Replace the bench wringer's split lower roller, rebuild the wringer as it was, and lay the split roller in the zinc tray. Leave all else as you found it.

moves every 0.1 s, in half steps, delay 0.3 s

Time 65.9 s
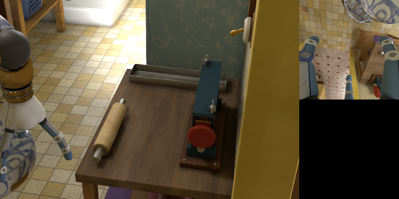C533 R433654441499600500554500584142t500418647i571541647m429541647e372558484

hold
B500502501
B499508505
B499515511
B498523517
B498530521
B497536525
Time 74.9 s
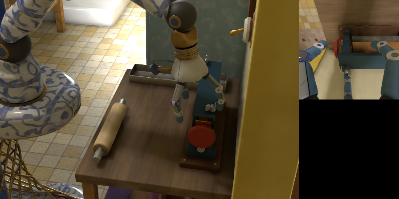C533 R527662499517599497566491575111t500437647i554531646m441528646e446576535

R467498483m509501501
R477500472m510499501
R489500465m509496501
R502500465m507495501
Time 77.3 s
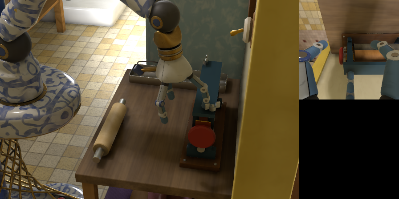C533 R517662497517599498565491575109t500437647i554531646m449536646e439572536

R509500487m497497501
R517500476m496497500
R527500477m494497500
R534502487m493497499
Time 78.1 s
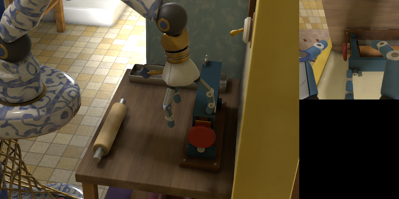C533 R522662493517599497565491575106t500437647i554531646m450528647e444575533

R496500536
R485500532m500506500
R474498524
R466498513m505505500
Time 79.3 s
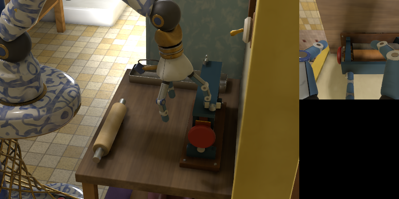C533 R517662498517599498565491575111t500437647i554531646m446537646e439571536

R538502501m494498500
R535500516m491499500
R527500527m491502499
R515500535m492505499
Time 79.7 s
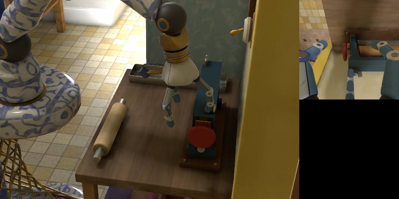C533 R522661493517599497565491575104t500437647i554531646m455530647e443575533

R499500538m494506499
R487498536m496505499
R476498528m500504500
R468500516m503503500
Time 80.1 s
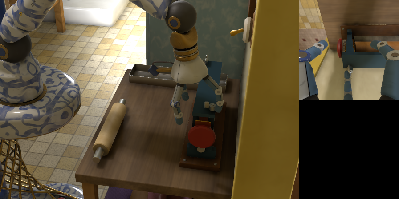C533 R527662497517599497566491575109t500437647i554531646m444526647e446577534

R466500499m506501501
R469498484m506501501
R477498473m505500501
R488498468
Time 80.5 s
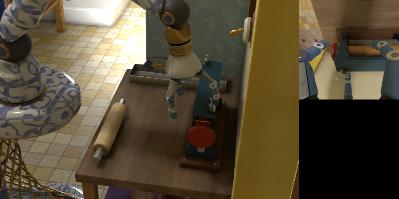C533 R522662503517599497566491575113t500437647i554531646m439531646e442573538

R502500465
R515500468
R525500478
R529500490
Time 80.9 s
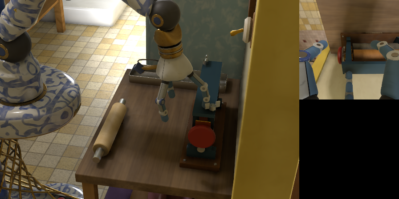C533 R517661498517599497566491575110t500437647i554531646m445532647e439571536

R513500495
R494498496
R487496500
R488496504
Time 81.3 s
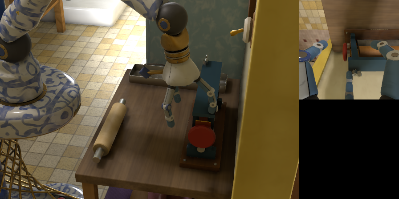C533 R522661493516599498566491575110t500437647i554531646m446532647e444575533

R493498504
hold
hold
hold
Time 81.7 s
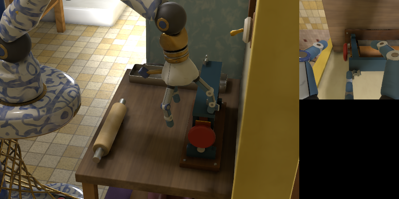C533 R520661493517599497566491575110t500437647i554531646m446532647e442574533

R504482500
R507466501t500502500i497498500m501499500
R510470502t500507500i492496500m506496500
R512482501t500511500i489494500m509494500
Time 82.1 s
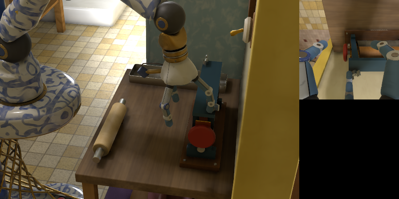C533 R520661493517599497566491575110t500437647i554531646m446532647e442574533

R515490499t500510500i489494500m510494500
R516490501501502502500t500507500i489494500m510494500
R517492503t500504500i490494500m510494500
R514494502t500504500i490494500m510494500
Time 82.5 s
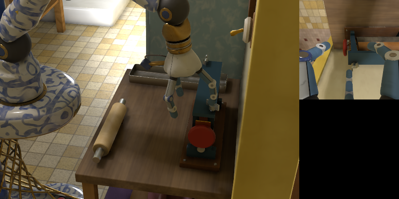C533 R522655493517599497566491575093t500445647i546527646m452528647e442574534

R516496501t500506500i490494500m510494500
R516496501t500511500i490494500m511494500
R517496503501502502500t500512500i491495500m511494500
R516496501t500512500i496497500m505497500
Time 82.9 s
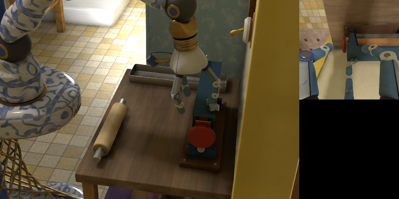C533 R526654493516599497566491574071t500452647i534520647m463521647e445576533

R518498500t500509500i500499500
R516498501t500504499i494497498m506497498
R517500503500502500500t500502500i499499500m502499500
R517500503t500501500i499500500m501499500
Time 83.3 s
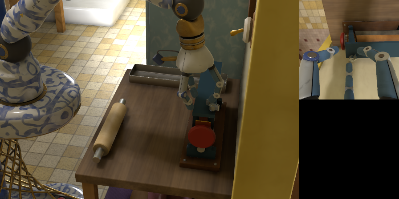C533 R529653494515599498567492574047t500466647i526515647m474515647e448579532

R519500502t500505499i497498499m504498499
R519500502501500502500t500502500i501501500m499500500
R517500503i498499500m502499500
R516504501501502502500t500500501i502501501m498501501
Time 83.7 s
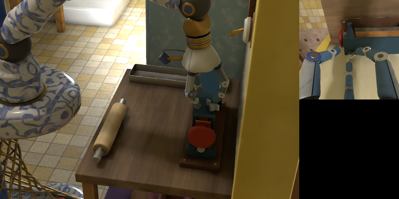C533 R533653494514599498568492573041t500469647i524514646m476514647e451581532

R513506500
R512512501t500501500
R508514503
R505516502
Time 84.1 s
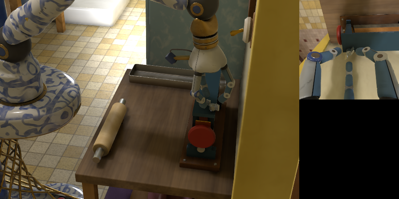C533 R537654494513599498568493573039t500471647i523513646m477513647e455585531

R502516499
R500516500
hold
R500502500
